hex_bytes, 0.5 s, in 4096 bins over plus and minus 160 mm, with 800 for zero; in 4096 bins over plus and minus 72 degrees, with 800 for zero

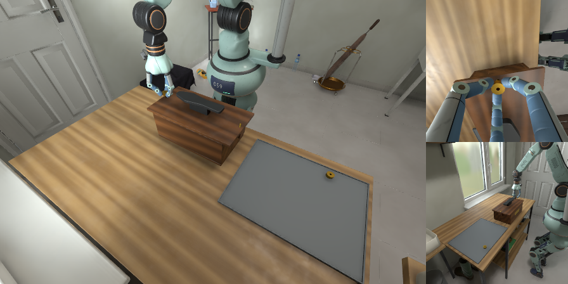R -187 407 658, 0 100 0, 95 0 31, 18, tips 0 -15 146, 15 9 146, -16 10 146. Base. Camera 561, 1 72 69, 100 -1 0

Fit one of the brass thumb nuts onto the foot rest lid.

8067FC893800800800F9E800800800800800800800800800800800800
